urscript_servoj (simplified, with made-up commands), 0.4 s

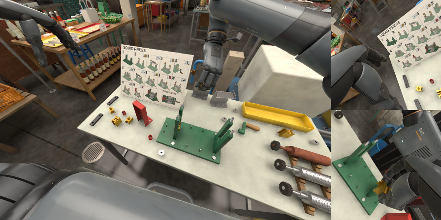R joints 100 41 -71 75 141 -115 -127, 509 -37 1043, -4 21 -98, -98 -19 0, 18, tips 16 31 123, 25 65 124, 6 66 125, -14 60 121. L joints -22 85 67 123 97 -97 25, 397 437 1157, 0 0 -100, -100 0 0, 96, tips 17 13 122, 29 -106 123, 6 -107 125, -18 -107 121. Torso joints 563. Base. Head 14 50. Camera 127 22 1313, 62 16 -77, 25 -97 0
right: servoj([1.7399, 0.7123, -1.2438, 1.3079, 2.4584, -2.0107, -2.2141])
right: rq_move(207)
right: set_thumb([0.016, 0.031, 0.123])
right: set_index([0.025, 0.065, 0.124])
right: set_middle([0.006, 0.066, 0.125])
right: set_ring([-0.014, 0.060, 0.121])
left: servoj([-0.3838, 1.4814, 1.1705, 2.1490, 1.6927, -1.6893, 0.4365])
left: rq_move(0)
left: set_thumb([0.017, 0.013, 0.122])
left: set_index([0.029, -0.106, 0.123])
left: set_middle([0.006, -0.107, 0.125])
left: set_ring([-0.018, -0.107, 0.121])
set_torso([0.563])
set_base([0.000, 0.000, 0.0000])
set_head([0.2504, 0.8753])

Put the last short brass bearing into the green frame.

right: servoj([1.7395, 0.7186, -1.2421, 1.3155, 2.4592, -2.0094, -2.2117])
right: rq_move(246)
right: set_thumb([0.019, 0.051, 0.117])
right: set_index([0.024, 0.052, 0.120])
right: set_middle([0.006, 0.058, 0.122])
left: servoj([-0.3830, 1.4818, 1.1696, 2.1495, 1.6925, -1.6884, 0.4374])
set_base([-0.046, 0.004, -0.1976])
